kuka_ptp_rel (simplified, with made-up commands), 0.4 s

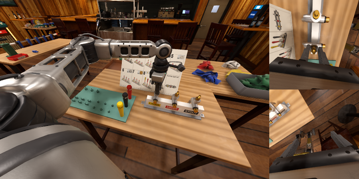R joints 120 61 -90 106 113 -111 50, 377 -281 311, 0 0 -100, 0 -100 0, 110. L joints 92 39 -91 96 94 -84 -25, 472 143 130, 2 -10 -99, -99 -15 0, 28. Torso joints 455. Base. Head 34 42. Camera 109 47 455, 61 42 -67, 57 -82 0

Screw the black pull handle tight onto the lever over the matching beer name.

L: PTP_REL {A1 2.06, A2 1.14, A3 1.40, A4 1.22, A5 1.42, A6 -2.33, A7 5.12}
